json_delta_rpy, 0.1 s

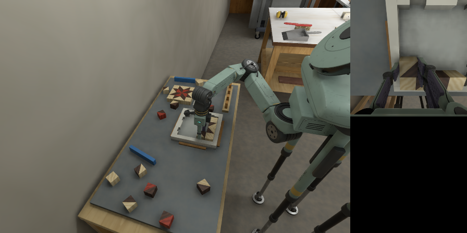R 598 42 919, 0 0 -100, 0 -100 0, 41. Base. Camera 473 688 1647, 28 -68 -68, -95 -32 -7

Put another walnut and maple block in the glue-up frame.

{"arm": {"position": {"x": 0.1, "y": -0.5, "z": -0.5}, "grip": 0.27}}
